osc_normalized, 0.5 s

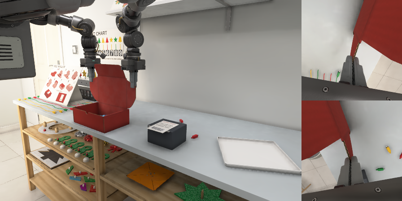R 599 -146 1007, 0 1 -100, 97 -24 0, 2. L 636 177 1007, 0 -2 -100, -100 0 0, 2. Base. Camera -158 -708 1149, 83 51 -22, 52 -85 1

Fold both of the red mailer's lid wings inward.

[-0.100, 0.052, -0.004, -0.009, 0.009, -0.540, 0.99, -0.105, -0.019, 0.000, 0.003, 0.000, 0.547, 1.00, 0.000, 0.000, 0.000]
